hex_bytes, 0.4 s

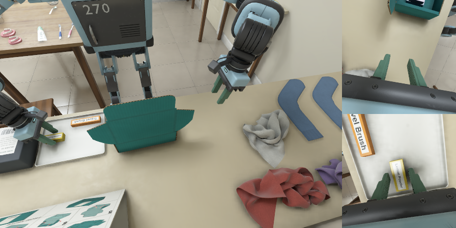R -440 599 329, 25 97 6, 23 0 -97, 42. L 170 433 404, -17 99 -2, -23 -2 97, 40. Base. Camera 627, 2 80 60, 100 -2 0

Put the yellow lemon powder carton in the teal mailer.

7F18018338008008009D8800800800800800800A2B800800800
